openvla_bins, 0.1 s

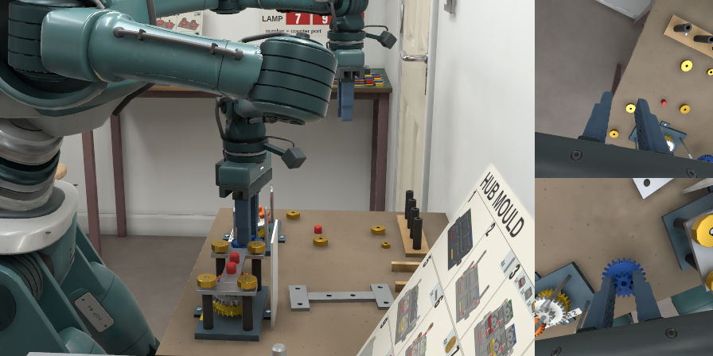R -31 86 1198, 1 96 28, -31 27 -91, 22. L 146 -123 1452, 1 96 28, 9 28 -96, 28. Base. Camera 485, -1 -96 -28

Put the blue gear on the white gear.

129 113 133 128 126 127 0 128 128 128 128 128 128 64 128 128 128
